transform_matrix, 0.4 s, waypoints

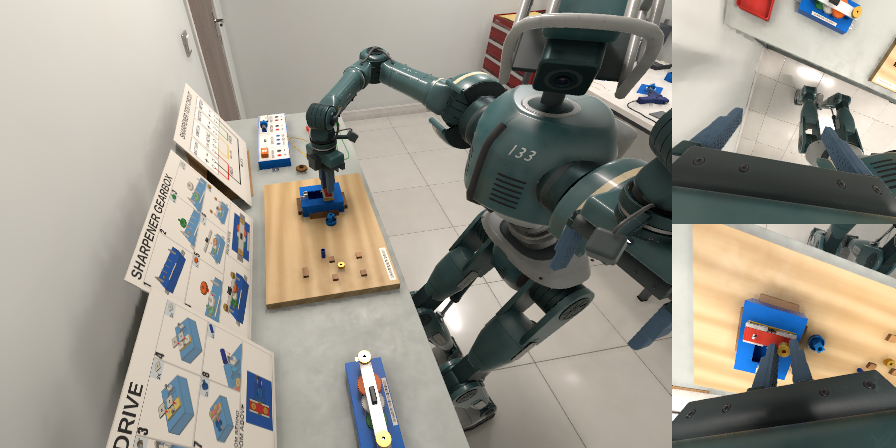R 401 -300 103, -1 1 -100, -37 93 1, 17. L 231 347 335, 0 0 -100, 0 -100 0, 110. Base. Camera 595 513 706, -19 -72 -67, -95 29 -5
right matrix: -0.928 -0.372 -0.009 0.401 -0.372 0.928 0.009 -0.300 0.005 0.012 -1.000 0.103; gripper: 0.017
left matrix: 1.000 0.000 0.000 0.231 0.000 -1.000 0.000 0.347 0.000 0.000 -1.000 0.335; gripper: 0.110
base: 0.000 0.000 0.000

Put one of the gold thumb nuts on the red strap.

right matrix: -0.928 -0.373 -0.008 0.401 -0.373 0.928 0.008 -0.300 0.004 0.011 -1.000 0.095; gripper: 0.011
left matrix: 1.000 0.000 0.000 0.231 0.000 -1.000 0.001 0.347 0.000 -0.001 -1.000 0.335
